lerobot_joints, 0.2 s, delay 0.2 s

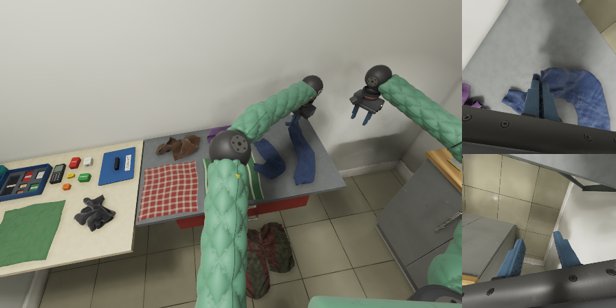R joints 83 68 -66 92 87 -107 93, 771 -577 911, 0 0 -100, 94 35 0, 47. L joints 111 -15 -115 52 -68 79 -1, 887 -326 888, 20 10 -97, -87 -44 -23, 3. Torso joints 449. Base. Camera 145 148 1645, 64 -13 -75, -28 -96 -7
{"right_j1.pos": 82.7, "right_j2.pos": 67.6, "right_j3.pos": -66.0, "right_j4.pos": 92.3, "right_j5.pos": 87.3, "right_j6.pos": -106.7, "right_j7.pos": 93.4, "right_grip.pos": 42, "left_j1.pos": 110.9, "left_j2.pos": -14.8, "left_j3.pos": -115.3, "left_j4.pos": 52.5, "left_j5.pos": -68.5, "left_j6.pos": 78.8, "left_j7.pos": -1.4, "left_grip.pos": 3, "t1.pos": 449.0, "forward.pos": 0.0, "left.pos": 0.0, "turn_left.pos": 0.0}

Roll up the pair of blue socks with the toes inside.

{"right_j1.pos": 82.7, "right_j2.pos": 67.6, "right_j3.pos": -66.0, "right_j4.pos": 92.4, "right_j5.pos": 87.3, "right_j6.pos": -106.7, "right_j7.pos": 93.4, "right_grip.pos": 42, "left_j1.pos": 109.5, "left_j2.pos": -15.3, "left_j3.pos": -117.1, "left_j4.pos": 51.3, "left_j5.pos": -71.1, "left_j6.pos": 76.7, "left_j7.pos": -3.5, "left_grip.pos": 1, "t1.pos": 449.0, "forward.pos": 0.0, "left.pos": 0.0, "turn_left.pos": 0.0}
